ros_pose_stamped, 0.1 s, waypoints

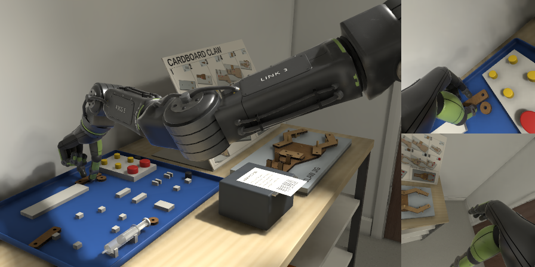R 380 -138 362, 0 0 -100, 100 0 0, 96, tips 15 -12 123, 21 106 124, 4 106 125, -13 107 122, -28 104 102. L 507 650 21, -1 0 -100, -80 -60 1, 5, tips 15 -32 124, 16 -60 125, 7 -44 72, -10 -40 63, -22 -40 56. Base. Camera -465 675 450, 90 -28 -33, -29 -96 0
right_pose: {position: {x: 0.3804, y: -0.1381, z: 0.3623}, orientation: {x: -0.707, y: -0.707, z: 0.001, w: 0.000}}
right_gripper: {position: 0.0960}
right_thumb: {thumb_x: 0.0150, thumb_y: -0.0120, thumb_z: 0.1231}
right_index: {index_x: 0.0211, index_y: 0.1056, index_z: 0.1242}
right_middle: {middle_x: 0.0040, middle_y: 0.1063, middle_z: 0.1253}
right_ring: {ring_x: -0.0125, ring_y: 0.1067, ring_z: 0.1216}
right_little: {little_x: -0.0281, little_y: 0.1044, little_z: 0.1022}
left_pose: {position: {x: 0.5073, y: 0.6499, z: 0.0208}, orientation: {x: 0.896, y: -0.445, z: -0.002, w: 0.003}}
left_gripper: {position: 0.0053}
left_thumb: {thumb_x: 0.0149, thumb_y: -0.0318, thumb_z: 0.1240}
left_index: {index_x: 0.0156, index_y: -0.0605, index_z: 0.1247}
left_middle: {middle_x: 0.0066, middle_y: -0.0437, middle_z: 0.0718}
left_ring: {ring_x: -0.0095, ring_y: -0.0398, ring_z: 0.0632}
left_little: {little_x: -0.0217, little_y: -0.0397, little_z: 0.0563}
base: {forward: 0.0000, left: 0.0000, turn_left: 0.000}

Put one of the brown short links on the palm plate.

right_pose: {position: {x: 0.3802, y: -0.1382, z: 0.3624}, orientation: {x: -0.707, y: -0.707, z: 0.000, w: 0.000}}
left_pose: {position: {x: 0.5073, y: 0.6495, z: 0.0191}, orientation: {x: 0.897, y: -0.442, z: -0.001, w: 0.005}}
left_gripper: {position: 0.0154}
left_thumb: {thumb_x: 0.0153, thumb_y: -0.0261, thumb_z: 0.1242}
left_index: {index_x: 0.0150, index_y: -0.0689, index_z: 0.1252}
left_middle: {middle_x: 0.0066, middle_y: -0.0438, middle_z: 0.0734}
left_ring: {ring_x: -0.0095, ring_y: -0.0399, ring_z: 0.0651}
left_little: {little_x: -0.0217, little_y: -0.0397, little_z: 0.0580}
base: {forward: 0.0000, left: 0.0002, turn_left: 0.000}
